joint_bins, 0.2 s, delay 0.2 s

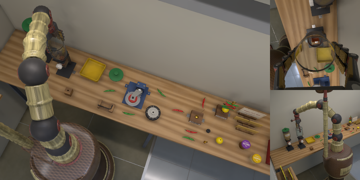R joints -33 5 37 74 0 64 125, 526 328 315, 0 0 -100, 100 -3 0, 99. Torso joints 266. Base. Camera -45 -354 1604, 37 10 -92, 41 -91 6

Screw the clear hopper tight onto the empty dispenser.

128 128 128 128 128 128 128 178 128 128 128 128
